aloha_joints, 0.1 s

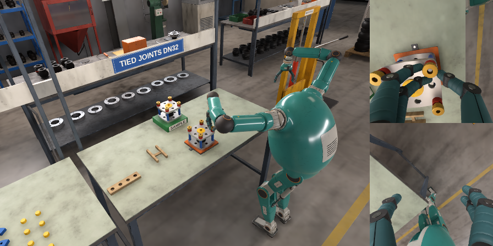R joints 30 122 -2 111 122 -88 156, 367 -410 221, 0 0 -100, -66 -75 1, 121, tips 0 -70 145, 12 68 146, -12 68 147. L joints 72 105 -46 122 -74 87 -154, 377 379 138, 1 0 -100, -98 22 -1, 16, tips 0 19 144, 12 -24 147, -12 -5 142. Torso joints 441. Base. Camera -565 1326 1111, 65 -50 -57, -63 -77 -5
[1.257, 1.841, -0.808, 2.123, -1.293, 1.519, -2.680, 0.13, 0.000, 0.019, 0.144, 0.012, -0.024, 0.147, -0.012, -0.005, 0.142, 0.516, 2.126, -0.035, 1.934, 2.128, -1.534, 2.730, 0.96, 0.000, -0.070, 0.145, 0.012, 0.068, 0.146, -0.012, 0.068, 0.147, 0.441, 0.000, 0.000, 0.000]

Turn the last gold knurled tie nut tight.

[1.263, 1.831, -0.804, 2.132, -1.289, 1.525, -2.670, 0.24, 0.000, 0.028, 0.145, 0.012, -0.029, 0.147, -0.012, -0.023, 0.145, 0.528, 2.122, -0.048, 1.933, 2.125, -1.535, 2.726, 0.95, 0.000, -0.069, 0.145, 0.012, 0.068, 0.147, -0.012, 0.068, 0.147, 0.441, 0.000, 0.000, 0.000]
